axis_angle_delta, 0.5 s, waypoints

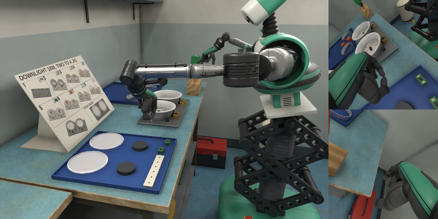R 383 -518 899, 1 -1 -100, 99 -17 1, 35, tips 15 13 125, 15 81 125, 6 43 74, -10 40 66, -22 39 59. L 516 368 861, -5 2 -100, 9 100 2, 0, tips 17 -35 106, 19 -54 108, 7 -43 68, -10 -41 60, -21 -41 55. Base. Camera 263 1178 1229, 22 -91 -36, -97 -24 0

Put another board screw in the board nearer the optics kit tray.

right position: 0.0 0.0 0.0; gripper: 3.5; thumb: 0.1 -0.1 0.0; index: 0.1 -0.1 0.0; middle: 0.0 0.0 0.0; ring: 0.0 0.1 -0.1; little: 0.0 0.0 0.0
left position: 0.6 -10.8 0.2; rotation: 0.01 0.06 -1.00 33.4; thumb: 0.0 -0.2 -0.1; index: 0.0 0.3 -0.1; middle: 0.0 0.0 0.0; ring: 0.0 0.0 0.0; little: 0.0 0.0 0.0
